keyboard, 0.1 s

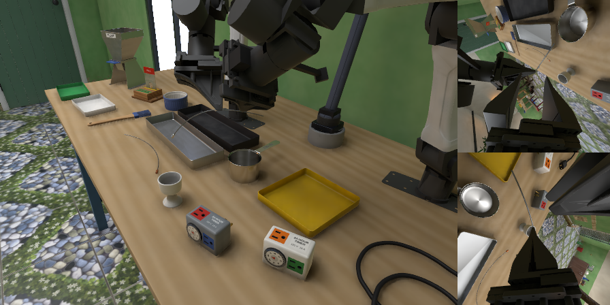R -20 223 581, -3 74 -67, -2 -67 -74, 0. L 30 196 550, -56 59 58, 1 70 -71, 45. Camera 1217, 0 50 87, 100 1 0

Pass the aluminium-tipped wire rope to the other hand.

L> r1
